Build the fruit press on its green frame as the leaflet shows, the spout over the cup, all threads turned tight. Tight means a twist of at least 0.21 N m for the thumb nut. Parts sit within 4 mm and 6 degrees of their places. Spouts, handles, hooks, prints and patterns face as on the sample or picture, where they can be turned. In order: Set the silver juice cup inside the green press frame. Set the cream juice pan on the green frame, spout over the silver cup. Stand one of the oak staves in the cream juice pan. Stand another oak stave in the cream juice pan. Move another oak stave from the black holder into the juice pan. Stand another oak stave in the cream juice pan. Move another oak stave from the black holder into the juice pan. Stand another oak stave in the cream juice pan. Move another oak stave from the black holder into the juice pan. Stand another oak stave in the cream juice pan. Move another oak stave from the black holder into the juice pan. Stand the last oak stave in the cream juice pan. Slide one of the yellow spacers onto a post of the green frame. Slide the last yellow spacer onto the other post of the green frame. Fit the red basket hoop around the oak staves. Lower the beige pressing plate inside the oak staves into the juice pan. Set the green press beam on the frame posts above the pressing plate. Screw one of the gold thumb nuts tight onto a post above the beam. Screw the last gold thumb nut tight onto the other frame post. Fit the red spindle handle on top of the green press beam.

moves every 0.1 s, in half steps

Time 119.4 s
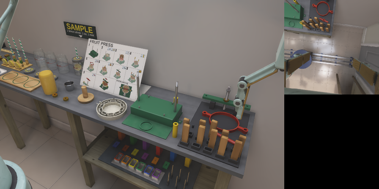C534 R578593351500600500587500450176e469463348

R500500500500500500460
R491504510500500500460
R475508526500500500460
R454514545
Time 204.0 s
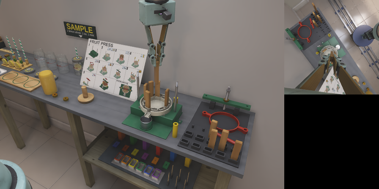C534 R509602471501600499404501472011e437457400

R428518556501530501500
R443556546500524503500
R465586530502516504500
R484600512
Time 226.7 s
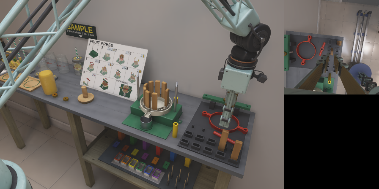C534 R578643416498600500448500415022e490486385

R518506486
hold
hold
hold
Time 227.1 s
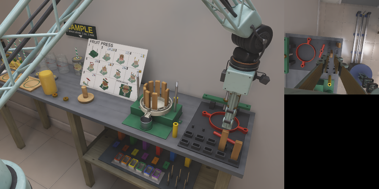C534 R579643415500600500447500415022e491487384

R501518501
R501536501500502500500
R501550501
R499552501
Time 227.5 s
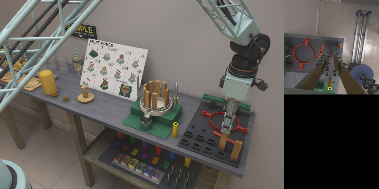C534 R579651415500600500446500416022e494490385

R499542501
R500528500
hold
R500504500
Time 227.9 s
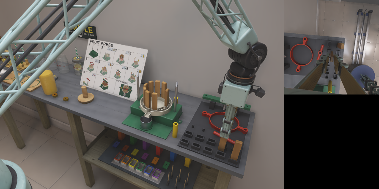C534 R579657416500600500446500416022e496494386

hold
R500500500500500500487
hold
hold
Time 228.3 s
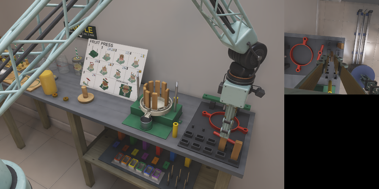C534 R579657416500600500446500416016e496494386

hold
hold
R500500500500500500497
hold
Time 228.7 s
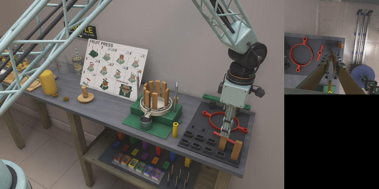C534 R579657416500600500446500416011e496494386

hold
R500478500
R500452500
R499422507500502500500
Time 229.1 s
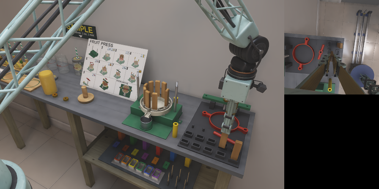C534 R579650416500600500446500416011e494491386

R500408521500506500500
R495408544500510500500
R492420566500516500500
R486444587499522501500
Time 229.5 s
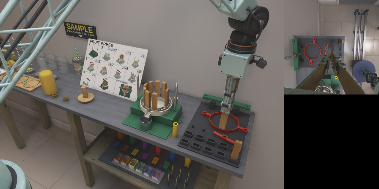C534 R578631426501600500438501421011e486483388

R481464599499528501500
R470482605500530503500
R462492606501530501500
R453496600501532499500
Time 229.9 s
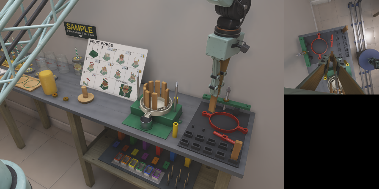C534 R571627449500600499422499438011e482484399

R442496595503532500500
R433496587503532500500
R428494581503532500500
R421494574501532501500
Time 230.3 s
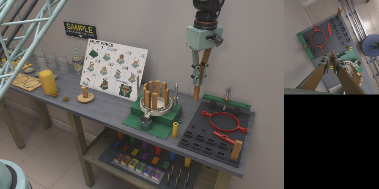C534 R556626467501600499409501459011e473482409

R414496566501530501500
R407496559503530503500
R404498551503528503500
R412518539501524501500
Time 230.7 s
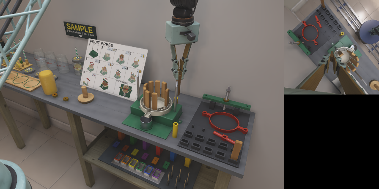C534 R536626480501600500402501480011e462477415

R425540530500520503500
R454546515502514504500
R481540507
R496524499
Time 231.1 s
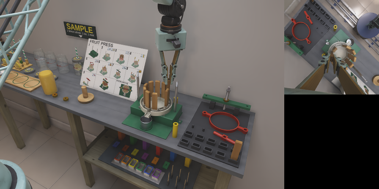C534 R527635483501600499401500488011e458478420

R500508500
hold
hold
R501510501500500500500
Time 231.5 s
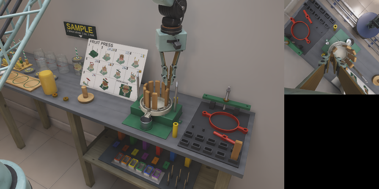C534 R528635483500600500401500488011e459478420

R499516501
R499520501
R500516500
R500518500
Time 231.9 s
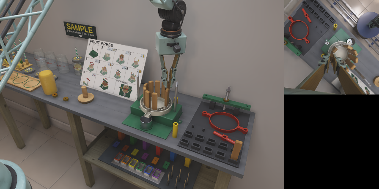C534 R527639483500600500401500488011e460480421

R500524500
R500522500
R500518500
hold
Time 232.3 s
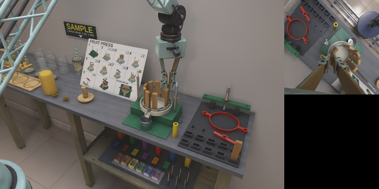C534 R527643483500600500401500488011e462482422

R500504500501500499500
hold
hold
R501502501500500500509
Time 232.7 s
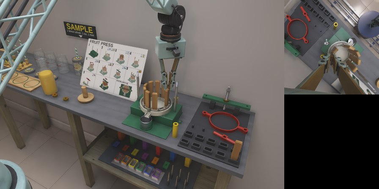C534 R527643483500600500401500488011e462482422

hold
hold
hold
hold
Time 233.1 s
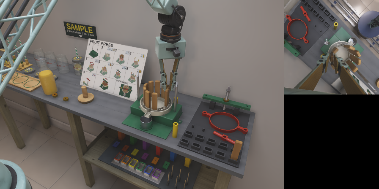C534 R528644483500600500401500488020e462482422

hold
R500496500
R500478500
R500454500
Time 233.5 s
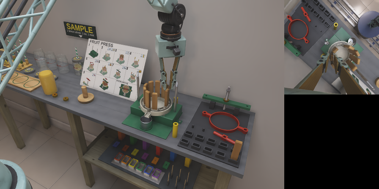C534 R528641483500600500401500488020e461481422

R501426496500498500500
R508410488500496500500
R521410470499490501500
R537424450499484501500
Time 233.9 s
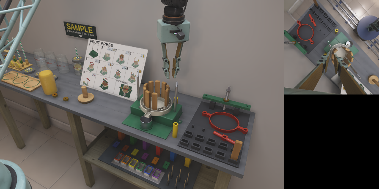C534 R531622479501600501402501483020e456473414

R551458431499478501500
R559490419499474501500
R563516414499472501500
R562524413497472500500
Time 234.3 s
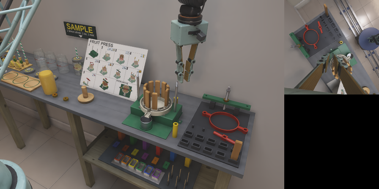C534 R543620461500600501407500464020e461471405

R560526414499474499500
R562530416499474499500
R562530413499472499500
R560528414499472499500
